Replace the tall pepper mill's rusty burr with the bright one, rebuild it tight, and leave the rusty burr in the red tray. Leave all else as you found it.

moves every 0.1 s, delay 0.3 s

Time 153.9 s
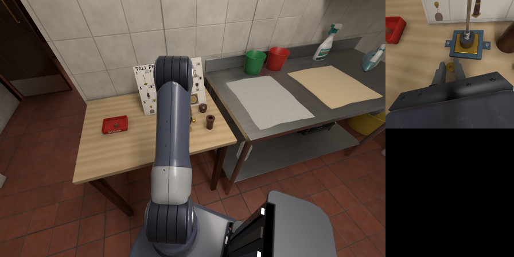C549 R469675411456571555578500562021e493556344

R500446509
R500445509
R501446509
R501446508
R500449508
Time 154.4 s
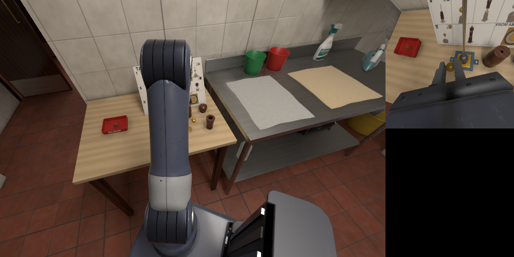C549 R469645415456571555578500563021e492541326

R500458506
R500471504
R500485502
hold
R499499500
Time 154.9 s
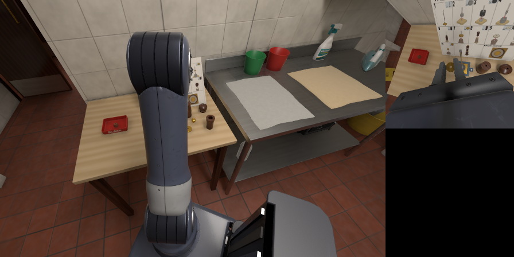C549 R470618420456571555578500563021e492534314

hold
R500500501
R500500509501500501500
R501500518
R501502523
R501503524
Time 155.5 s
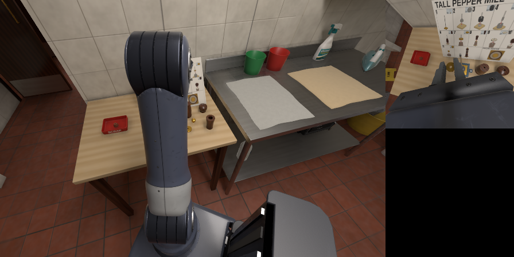C549 R470614421456571555578500563021e492535315

R501507516
R501510507
R500510501
R500508500
R500505499
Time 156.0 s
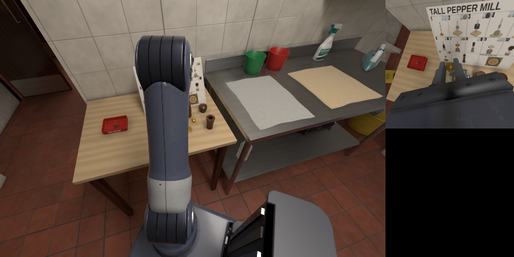C549 R470616431455571555578501563021e493539323

hold
hold
hold
hold
R499511499
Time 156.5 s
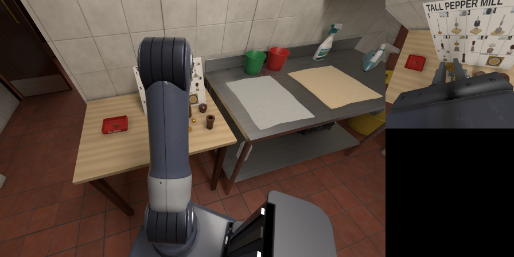C549 R471620432455570555578500563021e493540325

R499525500
R500540500
R500549499
R500554499
R500555499
R500554499
R500552499
